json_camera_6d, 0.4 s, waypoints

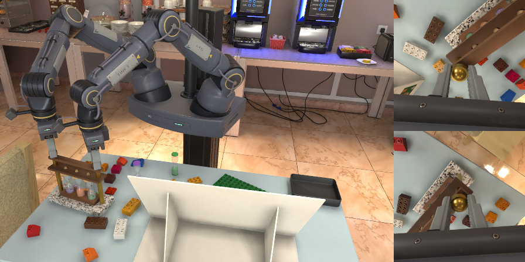R -459 65 1023, -3 88 48, -43 -45 79, 24. L -306 96 975, -3 88 48, -43 -44 79, 24. Base. Camera 742, 3 -88 -48
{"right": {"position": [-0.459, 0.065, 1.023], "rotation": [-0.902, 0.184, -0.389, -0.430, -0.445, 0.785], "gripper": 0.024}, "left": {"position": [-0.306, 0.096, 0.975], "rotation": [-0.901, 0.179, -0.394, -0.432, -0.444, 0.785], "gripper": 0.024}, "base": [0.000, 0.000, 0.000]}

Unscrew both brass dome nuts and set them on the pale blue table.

{"right": {"position": [-0.458, 0.053, 1.018], "rotation": [-0.894, 0.193, -0.403, -0.446, -0.442, 0.778], "gripper": 0.000}, "left": {"position": [-0.305, 0.096, 0.975], "rotation": [-0.894, 0.192, -0.404, -0.447, -0.441, 0.778], "gripper": 0.000}, "base": [0.000, 0.000, 0.000]}
